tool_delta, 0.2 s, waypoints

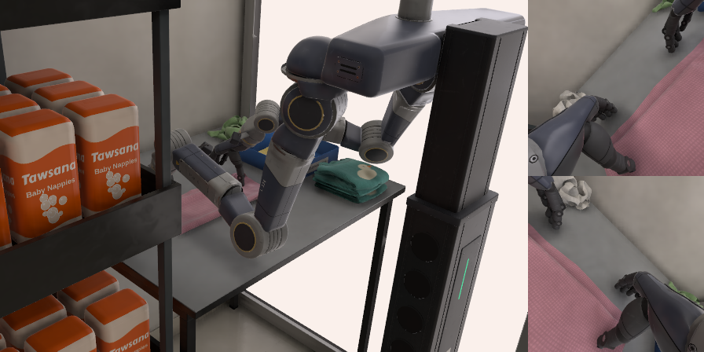R -66 746 1521, -1 100 1, -84 -1 55, 89, tips 15 -7 124, 21 96 125, 4 97 125, -13 96 122, -27 94 107. L -227 746 1352, -1 100 1, 55 1 -83, 89, tips 16 7 123, 21 -96 125, 4 -96 125, -13 -97 122, -28 -96 106. Base. Camera 1560, 2 44 90, 100 -6 0

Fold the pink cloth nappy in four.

R499497502500500500506t498497499i500504500m500503500r500504500l499506498 L499504503500500500507t496503500i500496500m500494500r500497500l500496498 B500500500
